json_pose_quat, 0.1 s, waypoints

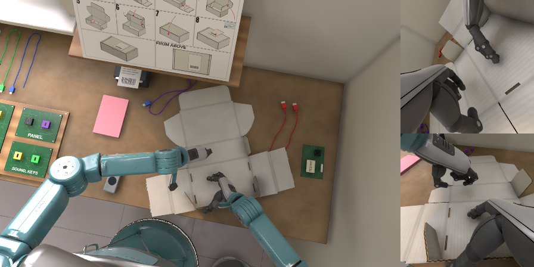R 364 -222 40, -29 59 -76, 93 -4 -38, 96, tips 15 -17 120, 21 106 124, 9 107 122. L 490 -150 35, 14 17 -97, -44 89 9, 27, tips 16 -18 106, 16 -76 108, 6 -44 74. Base. Camera 292 -204 1286, 22 3 -98, 14 -99 0
{"right": {"position": [0.364, -0.222, 0.040], "rotation": [0.338, -0.714, -0.606, -0.087], "gripper": 0.096, "thumb": [0.015, -0.017, 0.120], "index": [0.021, 0.106, 0.124], "middle": [0.009, 0.107, 0.122]}, "left": {"position": [0.490, -0.150, 0.035], "rotation": [0.090, -0.224, 0.968, 0.066], "gripper": 0.027, "thumb": [0.016, -0.018, 0.106], "index": [0.016, -0.076, 0.108], "middle": [0.006, -0.044, 0.074]}, "base": [0.000, 0.000, 0.000]}

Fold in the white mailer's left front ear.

{"right": {"position": [0.356, -0.219, 0.030], "rotation": [0.357, -0.711, -0.603, -0.069], "thumb": [0.016, -0.017, 0.121], "index": [0.021, 0.105, 0.124], "middle": [0.005, 0.109, 0.124]}, "left": {"position": [0.486, -0.143, 0.007], "rotation": [0.053, -0.219, 0.970, 0.091], "thumb": [0.017, -0.017, 0.106], "index": [0.016, -0.077, 0.108]}}
